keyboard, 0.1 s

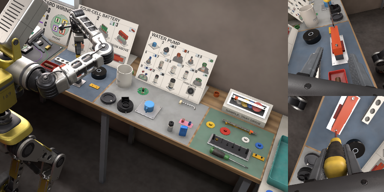R -237 1141 1604, 0 100 0, -23 0 97, 29. L -432 1215 1702, 79 42 -44, -59 37 -72, 50. Base. Camera 1381, 7 67 74, 99 -11 0

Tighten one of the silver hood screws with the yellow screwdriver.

R> w1 e13 x29
